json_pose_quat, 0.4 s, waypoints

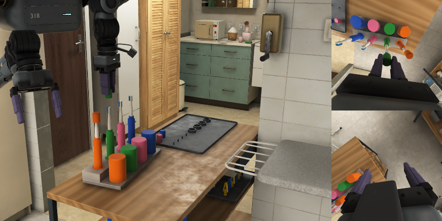R 507 -302 294, 44 -10 -89, -15 -99 3, 94. L 411 4 296, 0 0 -100, 38 -92 0, 25. Camera 1459 -793 619, -67 69 -29, 72 70 1
{"right": {"position": [0.507, -0.302, 0.294], "rotation": [0.033, 0.970, -0.072, 0.228], "gripper": 0.094}, "left": {"position": [0.411, 0.004, 0.296], "rotation": [0.001, 0.981, 0.194, -0.001], "gripper": 0.025}}

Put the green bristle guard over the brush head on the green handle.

{"left": {"position": [0.410, 0.004, 0.283], "rotation": [0.002, 0.981, 0.194, -0.001], "gripper": 0.023}}
